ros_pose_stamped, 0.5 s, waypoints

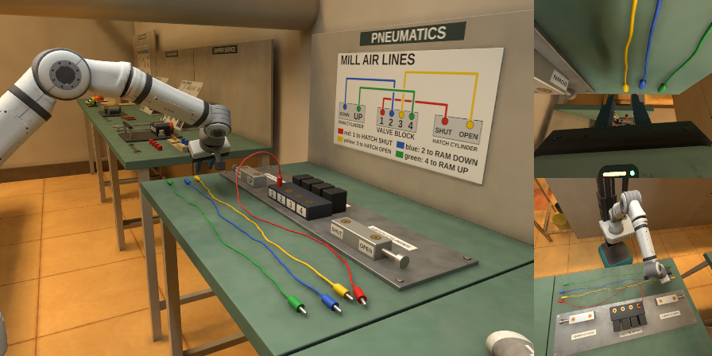R 749 79 64, 23 68 -70, -97 24 -9, 29. Camera 101 -917 362, 65 71 -27, 74 -67 1
pose: {position: {x: 0.7486, y: 0.0786, z: 0.0641}, orientation: {x: -0.583, y: 0.714, z: 0.204, w: 0.329}}
gripper: {position: 0.0285}

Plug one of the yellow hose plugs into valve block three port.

pose: {position: {x: 0.7610, y: 0.1354, z: 0.0157}, orientation: {x: -0.566, y: 0.725, z: 0.239, w: 0.310}}
